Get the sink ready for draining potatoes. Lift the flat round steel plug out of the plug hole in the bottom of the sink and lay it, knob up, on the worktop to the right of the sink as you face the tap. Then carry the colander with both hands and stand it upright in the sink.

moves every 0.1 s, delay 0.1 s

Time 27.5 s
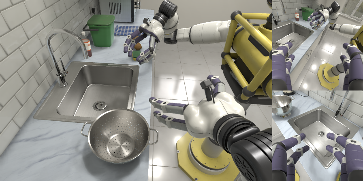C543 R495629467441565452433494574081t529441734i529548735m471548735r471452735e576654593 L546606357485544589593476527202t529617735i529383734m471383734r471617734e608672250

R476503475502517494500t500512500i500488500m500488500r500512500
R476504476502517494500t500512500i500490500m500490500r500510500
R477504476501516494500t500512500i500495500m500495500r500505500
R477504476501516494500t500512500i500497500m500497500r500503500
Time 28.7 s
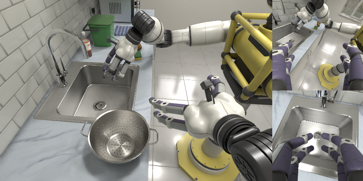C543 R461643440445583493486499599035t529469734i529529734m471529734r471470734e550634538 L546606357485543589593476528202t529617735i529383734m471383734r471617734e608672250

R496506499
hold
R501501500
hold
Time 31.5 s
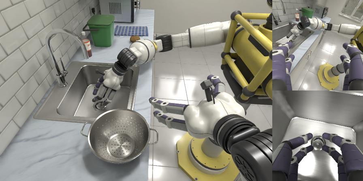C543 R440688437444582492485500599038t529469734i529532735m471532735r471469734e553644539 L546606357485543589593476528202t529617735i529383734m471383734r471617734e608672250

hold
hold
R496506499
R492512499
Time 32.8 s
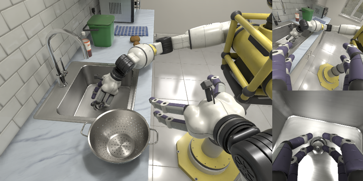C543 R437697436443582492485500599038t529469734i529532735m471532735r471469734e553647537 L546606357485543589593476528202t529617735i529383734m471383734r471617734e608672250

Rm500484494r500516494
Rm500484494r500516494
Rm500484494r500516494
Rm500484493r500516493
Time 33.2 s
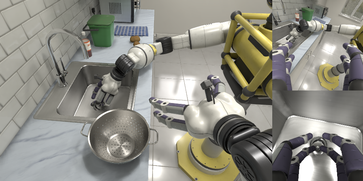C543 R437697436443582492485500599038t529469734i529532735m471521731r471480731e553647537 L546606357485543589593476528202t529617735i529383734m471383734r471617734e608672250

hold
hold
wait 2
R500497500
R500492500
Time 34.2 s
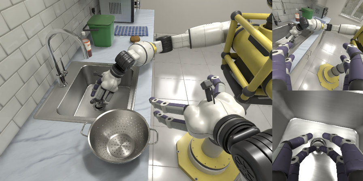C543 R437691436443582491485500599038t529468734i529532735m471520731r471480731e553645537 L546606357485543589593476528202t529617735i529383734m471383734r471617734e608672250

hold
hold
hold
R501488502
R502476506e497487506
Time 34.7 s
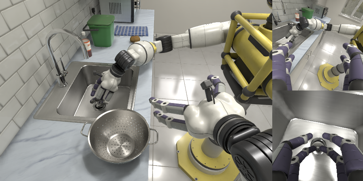C543 R437691436443582492485500599038t529468734i529532735m471520731r471480731e552644537 L546606357485543589593476528202t529617735i529383734m471383734r471617734e608672250

R505466515e497483514
R508464524e499484522
R509465531e501486528
R510466536e503488531
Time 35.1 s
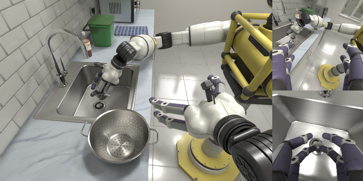C543 R439678442443581492485500599038t529468734i529532735m471520731r471480731e552639544 L546606357485543589593476528202t529617735i529383734m471383734r471617734e609672250

R511469540e505489534
R511471541e506489534
R511472541e507488533
R511472542e508489532
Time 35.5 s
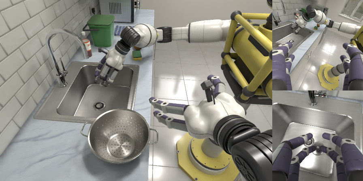C543 R444664459442581491485500599038t529468734i529532735m471520731r471480731e554634559 L546606357485543589593476528202t529617735i529383734m471383734r471617734e609673250

R510474544e510489533
R509477545e512491534
R509480546e512491532
R510483548e514493533
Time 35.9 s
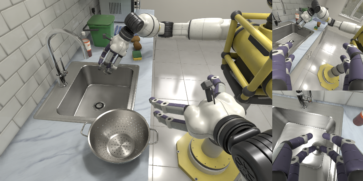C543 R448652477442581491485500599038t529468734i529532735m471520731r471480731e559630574 L546606357484543589593476528202t529617735i529383734m471383734r471617734e609672250

R509485549e516496533
R509488550e519497535
R509493550e520497534
R509496551e522499534
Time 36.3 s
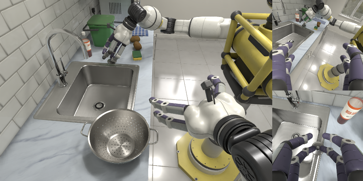C543 R453645498442581491485500599038t529468734i529532735m471520731r471480731e566629589 L546606357485543589593476528202t529617735i529383734m471383734r471617734e609672250

R508503550e523503532
R508510548e524507530
R506518537e521509524
R504522523
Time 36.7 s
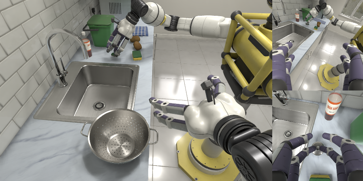C543 R456646517443582491485500599038t529468734i529532735m471520731r471480731e577630604 L546606357484543589593476528202t529617735i529383734m471383734r471617734e609672250

R502522511
R500516504
R500508501
R500502500
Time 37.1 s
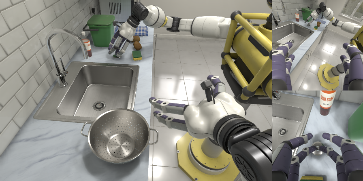C543 R458655526443582491485500599038t529468734i529532735m471520731r471480731e582635609 L546606357485543589593476528202t529617735i529383734m471383734r471617734e608672250

hold
hold
R500499500m500489495r500512495
Rm500496499r500504499
Rt500499500i500501500m500501500r500499500
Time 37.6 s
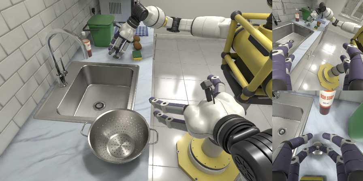C543 R458655526443582492485500599038t529468734i529532735m471520731r471480731e582635609 L546606357485543589593476528202t529617735i529383734m471383734r471617734e608672250

R500499500t500496500i500504500m500503500r500497500
Rt500494500i500506500m500504500r500495500
Rt500490500i500510500m500519502r500480502
hold
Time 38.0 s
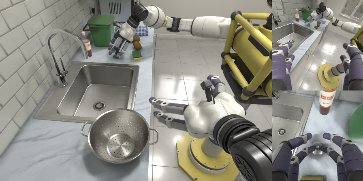C543 R458655526443582492485500599042t529466734i529534735m471523731r471478731e582635609 L546606357485543589593476528202t529617735i529383734m471383734r471617734e608672250

Rm500515502r500485502
hold
R500498500m500503501 L499500499t500494500i500506500m500506500r500494500
R500488497r500499501 L492501492500497499500t500488500i500512500m500512500r500488500
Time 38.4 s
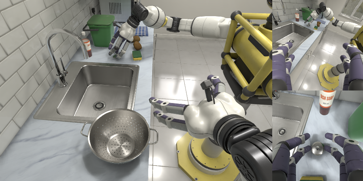C543 R458655526443582492485500599060t529457734i529543735m471541734r471458734e582635609 L546606357485543589593476528202t529617735i529383734m471383734r471617734e608672250

R501477492 L486503484499494498500t500489500i500512500m500512500r500488500
R503469479 L485503481498490497500t500491500i500511500m500511500r500489500
R505468468500500499500e481481482 L485502483498487496500t500494500i500511500m500511500r500489500
R505471458499499499500 L487502486497485495500t500495500i500511500m500511500r500489500
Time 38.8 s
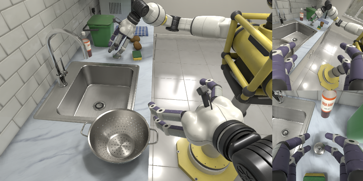C543 R458646522443582491485500599060t529457734i529543735m471543734r471457735e579631606 L541607351479545587590474535181t529604735i529397735m471397735r471603735e611671248

R505476454 L488503487497484495500t500494500i500511500m500511500r500489500
R506480451499499499500 L488502487497484495500t500493500i500511500m500511500r500489500
R506482451499499499500e479488470 L489502487498484496500t500492500i500511500m500511500r500489500
R506484452498498500500e481487471 L489502488498484496500t500492500i500511500m500511500r500489500
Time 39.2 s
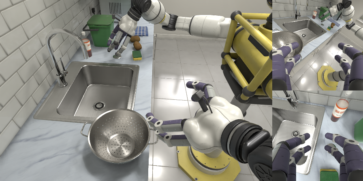C543 R461635502444582489484502599060t529457734i529543735m471543734r471457735e568625594 L534609345464551578577468556159t529595735i529411735m471411735r471589735e617664241

R506484451498498500500 L489503488497485496500t500491500i500511500m500511500r500489500
R506485450498498499500 L488503487497485496500t500491500i500512500m500512500r500488500
R506486449498498499500 L487503487498484496500t500491500i500512500m500512500r500488500
R507487450498498500500e485489467 L488503488498485496500t500491500i500512500m500512500r500488500
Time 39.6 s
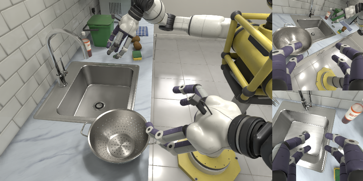C543 R464628481446583486482504598060t529457734i529543735m471543734r471457735e560620580 L528610339452557566559466573134t529584735i529425735m471425735r471575735e622656236

R507488450498498500500e486488466 L488502489498485496500t500490500i500512500m500512500r500488500
R507488451498498500500e488491467 L488503489498485496500t500490500i500512500m500512500r500488500
R507490449498498500500e488493463 L488504489497485496500t500490500i500512500m500512500r500488500
R506490449498498500500e490491465 L488503490497485496500t500489500i500512500m500512500r500488500
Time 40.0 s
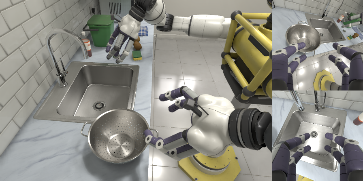C543 R467623458447583483479507598060t529457734i529543735m471543734r471457735e553614564 L522612333443564552538464585107t529572735i529439735m471439735r471560735e626644230

R506491449497498500500e491492464 L488503490498485496500t500489500i500512500m500512500r500488500
R506492450 L488503489498486496500t500488500i500512500m500512500r500488500
R506495453498498501500 L488504490498487496500t500488500i500505500m500505500r500495500e485490502
R506496452497498501500 L487504490499487496500t500488500i500505500m500505500r500495500e476500508
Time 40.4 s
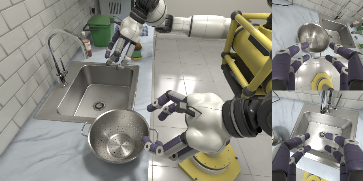C543 R470619436449584480478509597060t529457734i529543735m471543734r471457735e549610546 L517615327438570535515467593079t529558735i529454735m471454735r471546735e627629227

R506498453497498500500 L487505491498486496500t500487500m500503500
R507499451e497495466 L487504490497486496500t500496499i500509498m500509498r500491498
R507501449498498501500 L487505490497485496500t500498500i500501500m500501500r500499500
R506502448497498501500 L486506489497485495500t500497500e469496513
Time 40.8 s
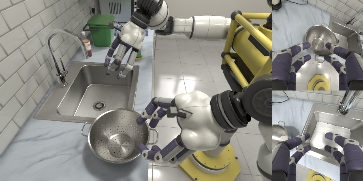C543 R472618414450584477476512596060t529457734i529543735m471543734r471457735e547607530 L511616322437575520493469595058t529543735i529460734m471460734r471540734e615629231

R506503449497498500500e501498465 L485506490497485495500t500496500i500497501e473489511
R506504449497498501500e503498465 L484505489497486496500r500501500e480485508
R507505448497498501500e504499464 L483506486497488497500e487486505
R507507450e505500466 L486506487498493498500e497488500
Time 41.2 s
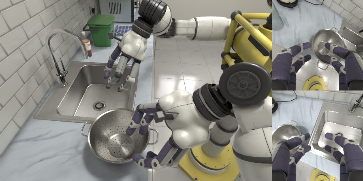C543 R475619391452584475474514596060t529457734i529543735m471543734r471457735e548604511 L504619316441581503469474591056t529541735i529459735m471459735r471541735e603625236

R506507453e505500467 L490505490499497499500e503492497
R505505463498499502500e505501474 L495502495e506494496
R504503475e504503485
R501502487e502504494
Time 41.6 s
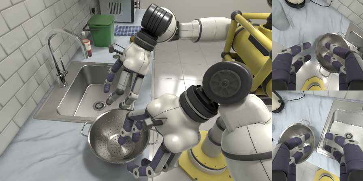C543 R478621373452584473473515595060t529457734i529543735m471543734r471457735e551602495 L500622312444583497462477589056t529541735i529459735m471459735r471540734e602621236

R499501495e499503501 Le503500498
L500499500
hold
hold
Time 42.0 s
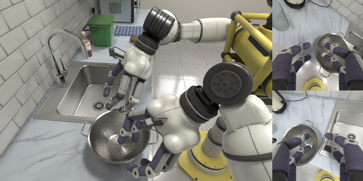C543 R478622367451583472472515595060t529457734i529543735m471543734r471457735e551602493 L500621312443582497462476590056t529541735i529459735m471459735r471540734e603621235

hold
R500512498499501500500t500508500i500491500m500492500r500508500 L496512501t500492500i500509500m500509500r500492500
R500525494t500512500i500488500m500489500r500512500 L492525502500501500500t500488500i500512500m500512500r500488500
R498536491499501500500t500512500i500488500m500489500r500512500 L489537502499502500500t500488500i500512500m500512500r500488500
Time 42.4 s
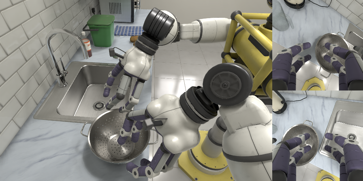C543 R478622367451583472472516595060t529457734i529543735m471542734r471458735e551604493 L500622312443582498462476590056t529541735i529459735m471459735r471540734e603622235

R496538491499501499500t500511500i500488500m500489500r500512500e500520498 L490539503t500498500i500501500m500501500r500499500
R498530494t500503499i500495498m500495499r500505498 L493530504t500493497i500512496m500512496r500489496e510507496
R498521496t500512496i500481494m500482495r500518494 L496522503t500495500i500505500m500505500r500495500e510502496
R499509498t500503499i500495499m500496499r500504499 L498510501t500497501r500497501
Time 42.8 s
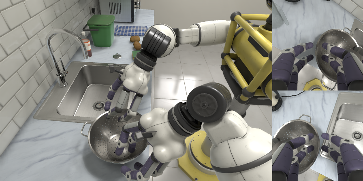C543 R477639364452583472474517595028t529473734i529527734m471528734r471473734e551613492 L495639313443582497463478590032t529529734i529471734m471471734r471529734e606627234

R500505500500500500500t500512496i500483494m500483494r500517494 Lt500499502r500500502
Rt500496502i500507503m500505503r500494503 Lt500491497i500514496m500514496r500487496
Rt500504499i500493498m500493498r500507498 Lt500499500i500502500m500501500r500499500
R501499500t500494504i500511505m500509505r500489505 Li500498501
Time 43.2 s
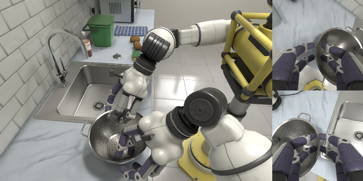C543 R477642363451582472474517595007t529482731i529514730m471515730r471485730e551614493 L494641313443582498464477590019t529523734i529478734m471478734r471522734e608627234

Rt500496502r500493503 Li500493502m500493502r500506502
Rt500500502i500502503m500501503r500498503 Lt500496501i500503501m500503501r500497501
Rt500504501 Lt500495500i500505500m500504500r500496500
Rt500505500i500495500m500494500r500505500 Lt500494500m500505500r500495500
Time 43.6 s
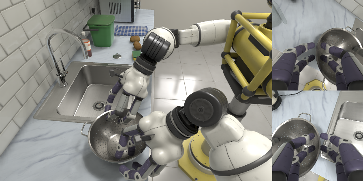C543 R477642363451583471474518595021t529477734i529523735m471522735r471477735e551614493 L494641313443582498464477590020t529523735i529478735m471478735r471523734e608627234

Rt500505500i500495500m500494500r500505500 Lt500494500i500506500m500505500r500495500
Rt500506500i500495500m500494500r500505500 Lt500495500i500505500m500505500r500495500
Ri500495500m500494500r500505500 Lt500499500i500505500m500505500r500495500
Rt500500499i500495500m500494500r500505500 Lt500501499i500506500m500505500r500495500
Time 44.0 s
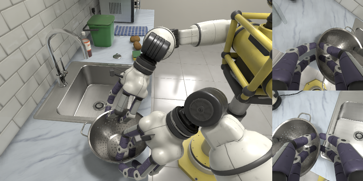C543 R477642363451583471474518595007t529483735i529516735m471515735r471484735e551614493 L494641313443582498464477590005t529516735i529485735m471484735r471516735e608627234

Rt500499499i500495500m500499499r500505500 Lm500505500r500495500
Rt500503499i500499500m500497499r500501500 Lt500493498i500507497m500507497r500493497
Rt500515495i500485493m500483492r500516492 Lt500482493i500521489m500522489r500477489
Rt500525489i500470483m500467483r500532483 Lt500472487i500535479m500536479r500463479
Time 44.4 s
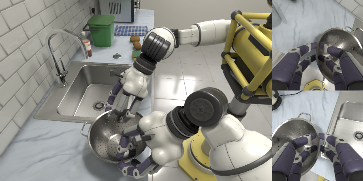C543 R477641363451583471474518595003t529483735i529511735m471513735r471486735e551614493 L494641313443582498464477590001t529516734i529490735m471488735r471514735e608627234

Rt500528486i500464479m500460478r500538479 Lt500471485i500540476m500541476r500459476
R499498501t500530485i500461477m500457475r500540477 L500498499
R499495501t500529485i500461477 L500495499r500461477
R499488501 L501488499i500539477
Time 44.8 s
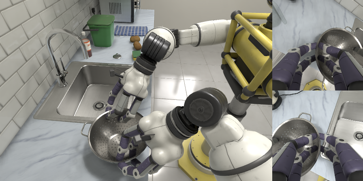C543 R477642363451582471473518595000t529487734i529510733m471511734r471489734e551614493 L494641313443582498464477590000t529513734i529491734m471489734r471512734e608627234

R500480501 L501480499
R500481501 L501481499
hold
L500498500
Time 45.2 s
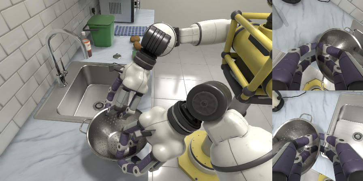C543 R477635363452583471473518595000t528488734i529510733m471511734r471490733e552610491 L495635313443582498464477590000t529513734i529491734m471490733r471512733e605626235

hold
hold
R497497512 L496497511
R492496524 L491496523500500500500
